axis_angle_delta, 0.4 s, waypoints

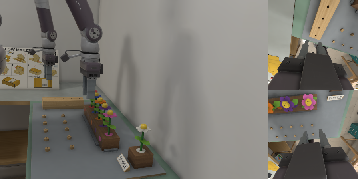R 444 -143 233, 1 0 -100, 11 -99 0, 39. L 321 374 181, -1 0 -100, 18 -98 0, 33. Base. Camera 268 -1025 491, 36 90 -25, 93 -35 10

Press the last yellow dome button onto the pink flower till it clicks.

right position: -3.5 -0.4 -0.1; rotation: -0.11 0.99 -0.03 0.7
left position: 0.1 0.0 0.0; rotation: -0.01 -0.14 -0.99 0.8
base: -0.1 0.0 0.0
